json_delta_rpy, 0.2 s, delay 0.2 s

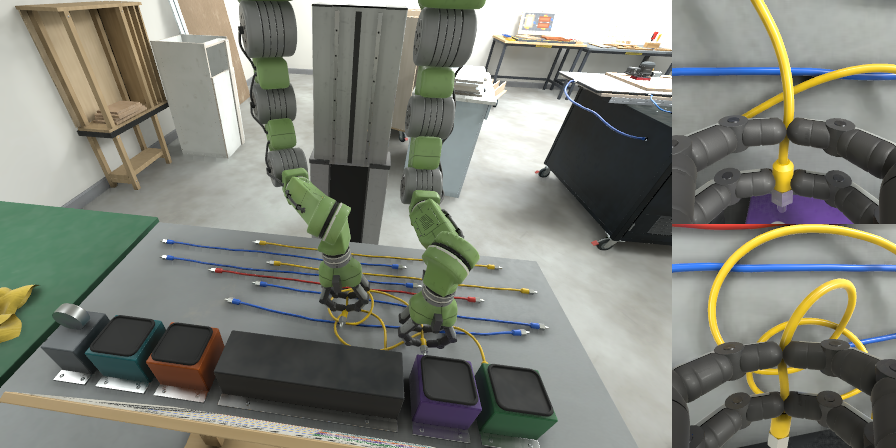R 425 46 57, 0 19 -98, 2 98 19, 0, tips 19 -8 131, 18 7 131, -18 7 131, -18 -8 131. L 479 220 34, 0 0 -100, -3 100 0, 0, tips 19 9 131, 18 -7 130, -18 -13 130, -18 12 129. Base. Camera 899 58 662, -79 -8 -61, -12 99 3

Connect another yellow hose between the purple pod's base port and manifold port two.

{"right": {"thumb": {"thumb_x": 0.0, "thumb_y": -4.5, "thumb_z": 4.9}, "index": {"index_x": 0.0, "index_y": 6.9, "index_z": 7.8}, "middle": {"middle_x": 0.0, "middle_y": 7.2, "middle_z": 7.7}, "ring": {"ring_x": 0.0, "ring_y": -7.1, "ring_z": 7.7}}}
